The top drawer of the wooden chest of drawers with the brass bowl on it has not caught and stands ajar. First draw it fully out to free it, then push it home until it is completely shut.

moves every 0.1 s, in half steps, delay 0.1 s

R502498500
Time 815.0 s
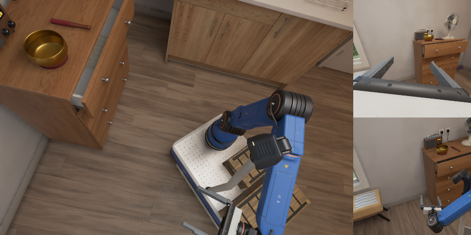C565 R542702252411507546546521586128

R508490498496500500500
R520476497488500497500
R534454496476500495500
R548436497466500494500
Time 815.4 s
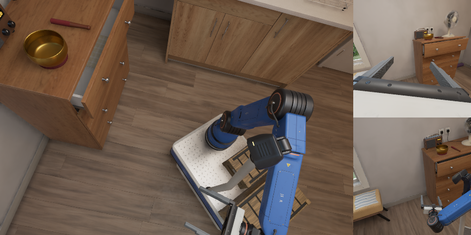C565 R544699251412511545547525585128

R554428495460500494500
R552426495460500492500
R548426495460502492500
R544426496460502492500
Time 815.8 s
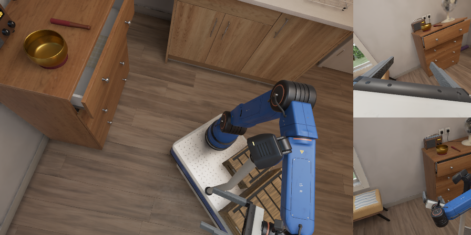C565 R555685251413527540549544576128

R538426496460502492500
R530428498460504492500
R520430499460506492500
R512432499462506492500
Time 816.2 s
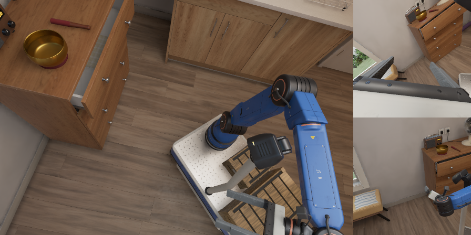C565 R562671250416543532554560559128

R504432500462506490500
R494434502462508490500
R486434505462510490500
R478438505462510492500
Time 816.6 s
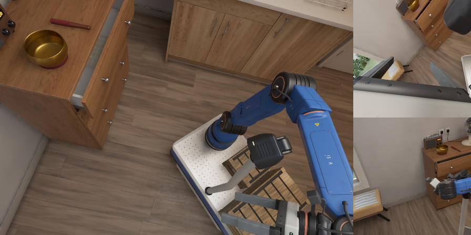C565 R562657251421557523561569539128

R470440508462512492500
R463442510464514490495
R457446514465516488500
R453452518467518488491
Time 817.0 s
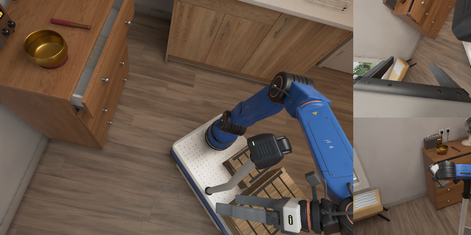C565 R555646252428568514569571514127

R449458523468520490500
R446464527470522490496
R442470535471522488500
R438476541473524487495
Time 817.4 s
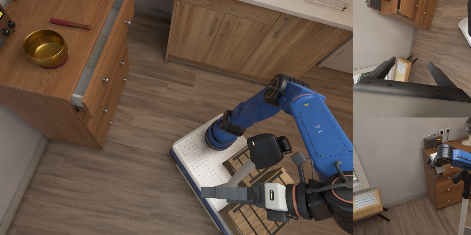C565 R545638257436576508575565488115

R433486550475526487500
R431494558475528487495
R432504572477528487500
R434514581479528487496
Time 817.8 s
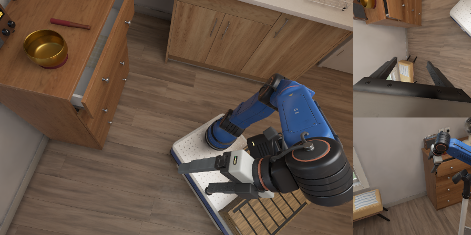C565 R531636268446584503577552463105

R437524587483528489500
R443532591485528489497
R449540593487528489500
R455546596486526491496
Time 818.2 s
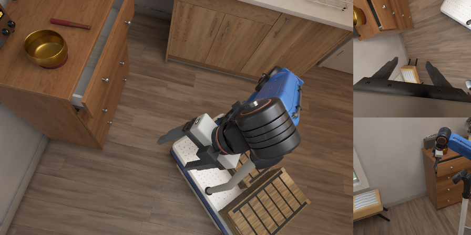C565 R517642286454589502572539442098

R461550596488526493500
R465552594490526493497
R467556592490526493500
R469558592490526495497
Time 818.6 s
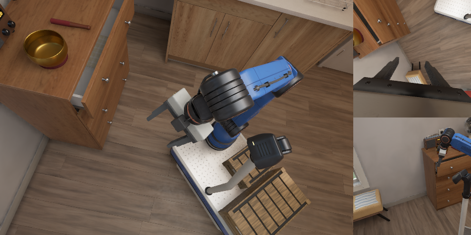C565 R509653305460592502562529427091

R471560595492524498500
R471560593494524498496
R469562592494524498500
R469562592492524500500
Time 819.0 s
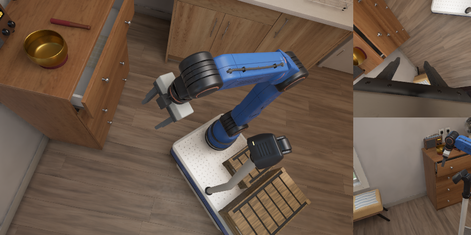C565 R502666324464593503549522416084

R469562592494524500500
R471562591494524500500
R469564588494524502500
R469564590494524502500
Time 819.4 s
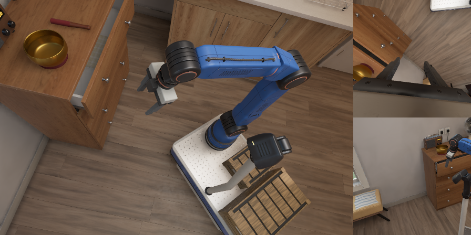C565 R495680343465594503534516408084

R467566588496522502500
R465568588496522502500
R463568584496524502500
R461568584494524502500
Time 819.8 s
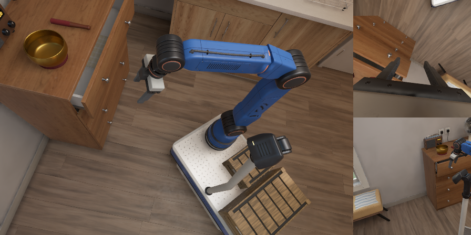C565 R488694361465593504519512403084

R458568580494524502500
R456570580494524502500
R452572576494524502500
R448570573494524504500
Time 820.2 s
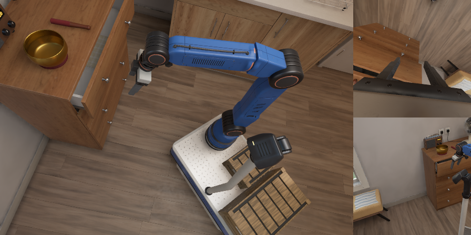C565 R479709378465594505502506400084

R447566563494522504500
R447560553496520504500
R454546538496516502500
R465532526498512502500
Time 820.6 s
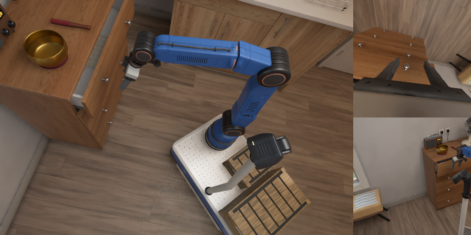C565 R468722390464593506487501401084

R479516513498508502500
R494506506
hold
hold
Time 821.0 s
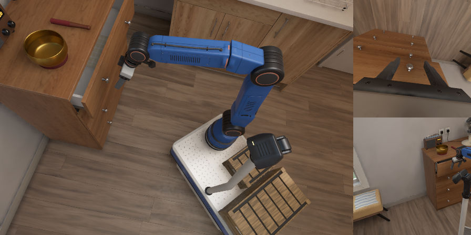C565 R464726393464593506482500402084

hold
hold
hold
R502492498
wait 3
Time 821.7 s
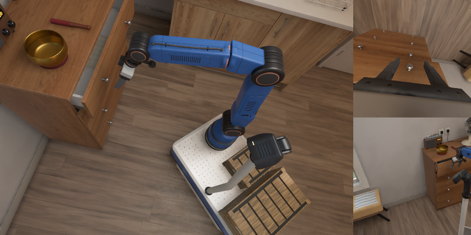C565 R464726393464593506482500402084

R488506501500500500492
R474518505500500500477
R457534510500502500500
R449538513502502502475
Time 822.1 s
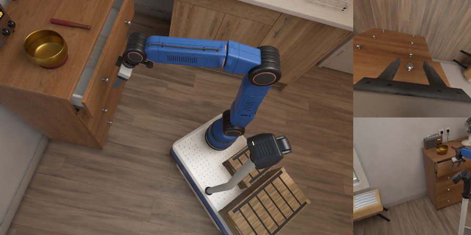C565 R460728393464593506482500402064

R449538513
R455532510
R464524508500502502500
R470518506
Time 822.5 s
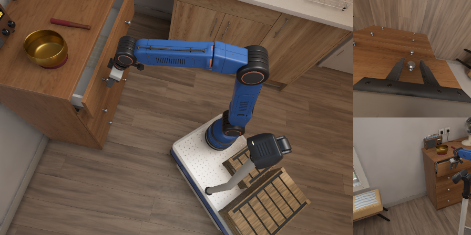C565 R450737396464593507482500402055

R480508503
R490506501500500500500
hold
R500498500
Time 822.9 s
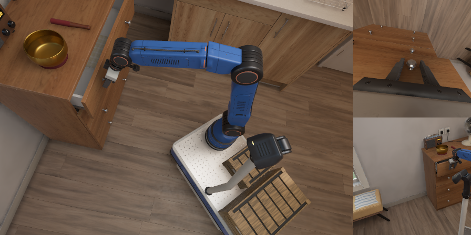C565 R446739397464593507481500402055

R502494500500500500460
R502496500500500500460
R502496498500500500460
hold
R502496496500500500466
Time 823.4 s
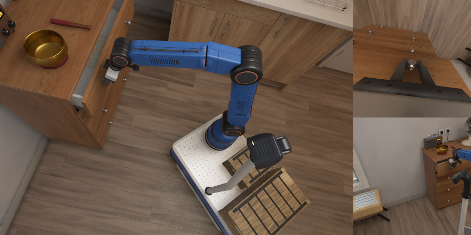C565 R446739397464593507481500402034

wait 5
R516496493
R533496490
R557496485
R573496482500500498500
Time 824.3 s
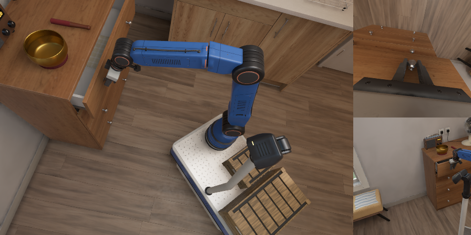C565 R449739397464593507481500402034

R593496477500500496500
R608496474498500494500
R614496472498500494500
R614496472498500494500
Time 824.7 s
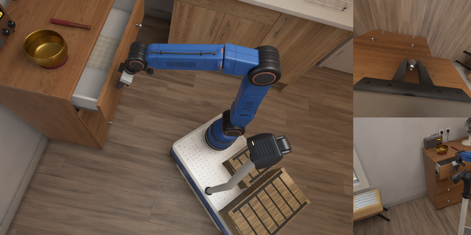C565 R465739393464593507481500402034

R614496474
R614496472498500494500
R612496474
R608496474498500494500
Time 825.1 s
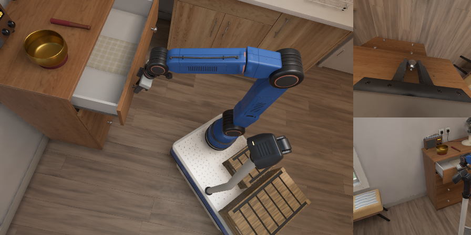C565 R487739389467594507480501402034

R599496475
R585496479498500496500
R569496482
R555496485498500496500
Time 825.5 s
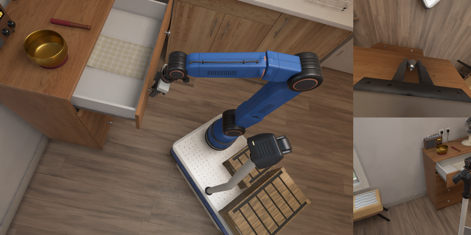C565 R506740385468595507480501402034

R539496488
R525496491
R514496495
hold
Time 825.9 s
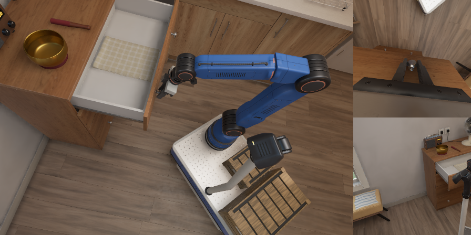C565 R513740384469595507480500402034

hold
R496496498
R476496501
R445496509500500500500
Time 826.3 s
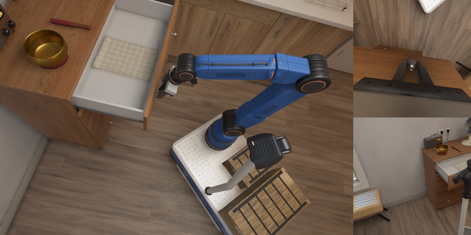C565 R513740384469595506480500402034

R417496514
R399496519502500504500
R393496520502500506500
R389496520
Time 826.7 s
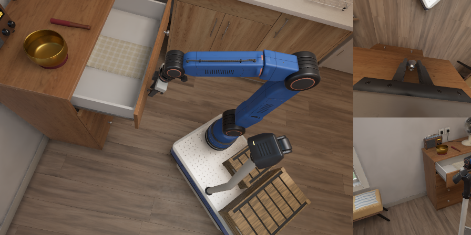C565 R500740386470595506480500402034

R389496520502500506500
R387496520
R389496520502500506500
R389494520500500506500
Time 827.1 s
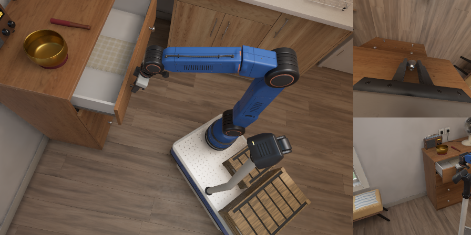C565 R479739391468595507480501402034

R389494520500500508500
R389494520
R391494520502500506500
R397494519502500506500
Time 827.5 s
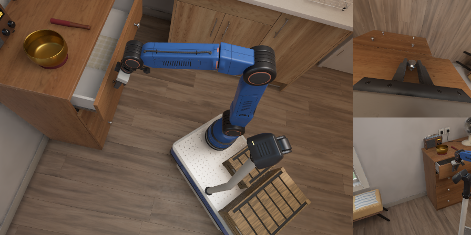C565 R457739395466594507480500402034

R407494517
R421494514500500506500
R431494510
R445494509500500506500
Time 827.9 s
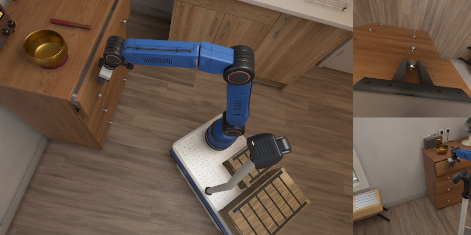C565 R438739399465593508480501402034

R456494506
R472494502
R484494499
R490494499
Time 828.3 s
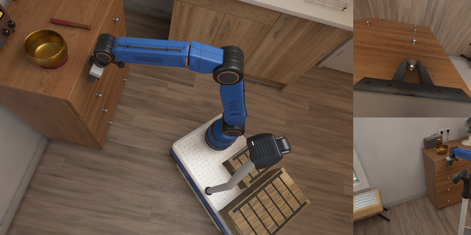C565 R429739401463593508480500402035

hold
hold
R494494498500500504540
R498494498500500504540
R498494498500500504540
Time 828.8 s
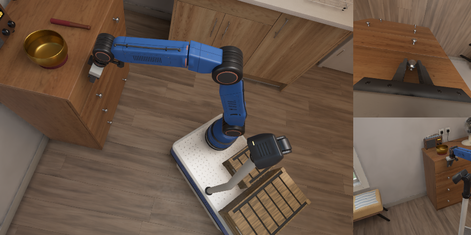C565 R429739400464593508480500402034

R500494498500500504540
R502496498500500502514
R506494498
R518490495
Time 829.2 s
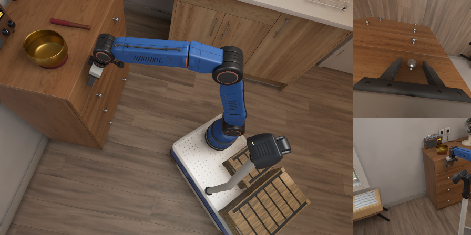C565 R429739400462592508480500402074

R536480492
R557468487500500498500
R571458486500500496500
R577450484
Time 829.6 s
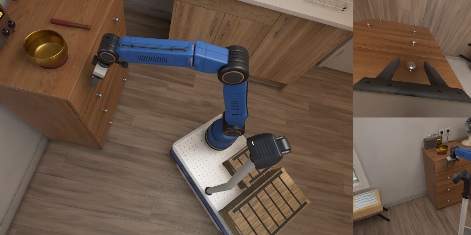C565 R435737399463592508480500402084

R577446484498500496500
R573446484
R563448485500500496500
R551456489
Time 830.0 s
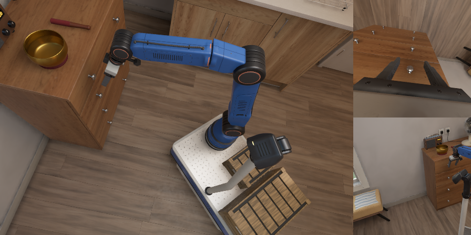C565 R450727396464593507480500402084

R534470492
R518482497498500498500
hold
R502496500
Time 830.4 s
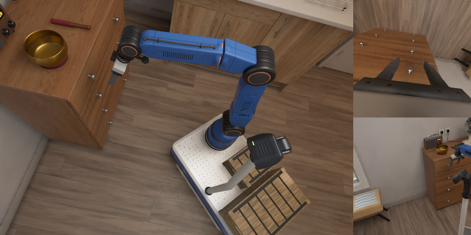C565 R457721394466594507480500402084

hold
hold
hold
hold
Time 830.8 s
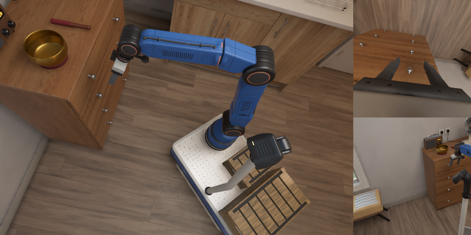C565 R457721395466594507480500402084

hold
hold
hold
hold
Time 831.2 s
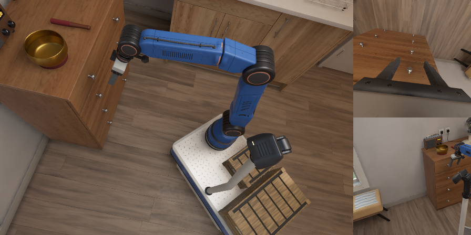C565 R457721395466594507480500402084

done
